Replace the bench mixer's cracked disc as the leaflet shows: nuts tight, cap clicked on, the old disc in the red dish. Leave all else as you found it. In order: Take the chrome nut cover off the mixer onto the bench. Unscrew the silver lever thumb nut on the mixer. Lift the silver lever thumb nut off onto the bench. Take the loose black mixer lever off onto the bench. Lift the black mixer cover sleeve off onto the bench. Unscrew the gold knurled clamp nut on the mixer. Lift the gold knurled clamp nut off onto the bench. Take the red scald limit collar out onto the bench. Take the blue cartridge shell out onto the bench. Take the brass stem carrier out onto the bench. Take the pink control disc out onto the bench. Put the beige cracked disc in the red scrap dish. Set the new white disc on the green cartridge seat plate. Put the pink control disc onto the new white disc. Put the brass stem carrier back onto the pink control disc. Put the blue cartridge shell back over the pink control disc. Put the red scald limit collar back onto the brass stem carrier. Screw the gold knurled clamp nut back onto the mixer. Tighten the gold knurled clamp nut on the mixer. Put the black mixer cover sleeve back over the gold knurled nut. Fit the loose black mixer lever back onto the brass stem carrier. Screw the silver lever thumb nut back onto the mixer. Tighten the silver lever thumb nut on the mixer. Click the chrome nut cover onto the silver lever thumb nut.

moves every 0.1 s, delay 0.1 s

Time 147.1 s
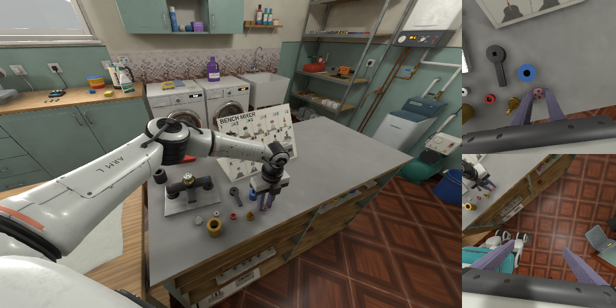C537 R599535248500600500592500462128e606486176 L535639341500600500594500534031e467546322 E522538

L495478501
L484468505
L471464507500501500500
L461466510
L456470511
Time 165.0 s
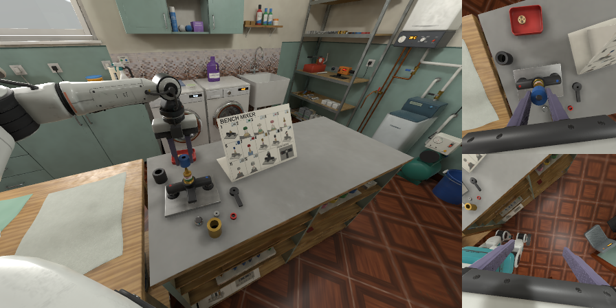C537 R599535248500600500592500462128e606486176 L458598361500600500595500530038e402527312 E522538

L500519499
L500510500
hold
L500500500
hold
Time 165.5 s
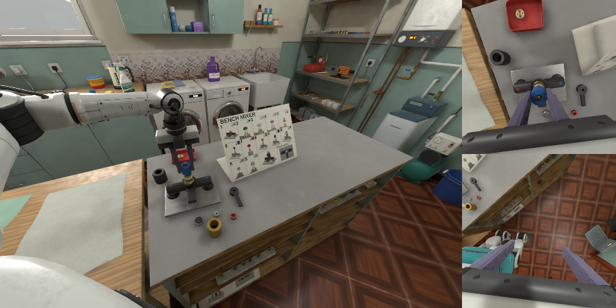C537 R599535248500600500592500462128e606486176 L458605361500600500595500530038e402529312 E522538

L500500500
L500501500
L500503500
L500504500
L500505500
L500506500
L500506500
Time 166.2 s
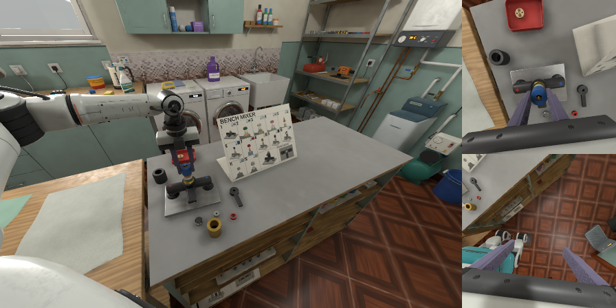C537 R599535248500600500592500462128e606486176 L458607361500600500595500530038e402530312 E522538

L500506500
L500505500
L500505500
L500506500
L500506500
